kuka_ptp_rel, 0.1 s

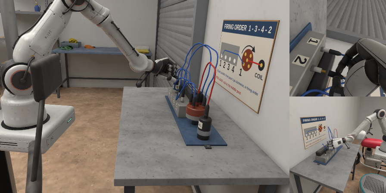R joints -40 31 106 3 -35 -58, 678 490 151, 91 7 -42, -5 100 7, 1, tips 25 50 155, 26 79 157, 9 64 89, -14 62 79, -32 60 72. Torso joints 521. Base. Camera 582 -747 474, -7 94 -33, 99 9 4

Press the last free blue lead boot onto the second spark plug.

PTP_REL {A1 -0.31, A2 0.03, A3 -0.21, A4 0.93, A5 0.63, A6 -2.13}
GRIP(0.0)
